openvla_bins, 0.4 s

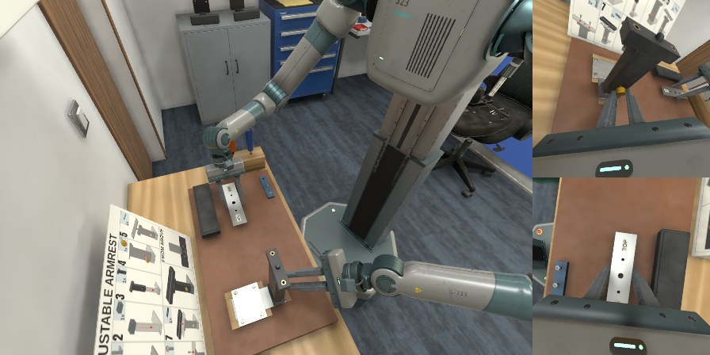R -122 93 955, 15 85 51, -95 27 -17, 49. L 66 286 709, -79 27 55, -25 -96 11, 20. Base. Camera 809, -1 -68 -74

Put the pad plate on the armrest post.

128 128 128 128 128 128 78 123 129 127 128 128 128 21 128 128 128
